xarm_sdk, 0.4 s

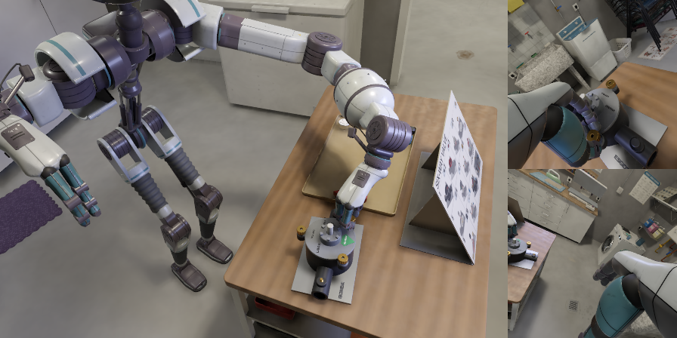R 496 -455 1293, 0 0 -100, 100 0 0, 119, tips 21 -14 152, 30 130 154, 6 130 155. L 812 56 923, 0 -1 -100, 2 100 -1, 16, tips 21 -38 153, 34 -75 155, 9 -75 155. Base. Camera 1124 -569 1795, -52 49 -69, 76 64 -12
right.set_servo_cartesian([496.3, -454.6, 1292.9, 180.0, 0.1, 90.0])
right.set_gripper_position(850)
right.move_thumb(21.3, -13.6, 151.9)
right.move_index(29.9, 129.6, 153.6)
right.move_middle(5.8, 130.3, 154.5)
left.set_servo_cartesian([812.3, 56.1, 922.6, -179.5, 0.2, 178.8])
left.set_gripper_position(115)
left.move_thumb(20.5, -38.4, 152.8)
left.move_index(33.7, -74.9, 154.5)
left.move_middle(9.2, -74.9, 154.7)
base.move(0.0, 0.0, 0.0)

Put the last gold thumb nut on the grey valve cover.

right.set_servo_cartesian([495.8, -454.8, 1293.1, 180.0, 0.0, 90.0])
left.set_servo_cartesian([812.2, 56.3, 922.6, -179.9, -0.2, 158.5])
left.set_gripper_position(8)
left.move_thumb(21.0, -50.2, 149.8)
left.move_index(32.9, -68.0, 152.3)
left.move_middle(8.9, -66.9, 151.6)
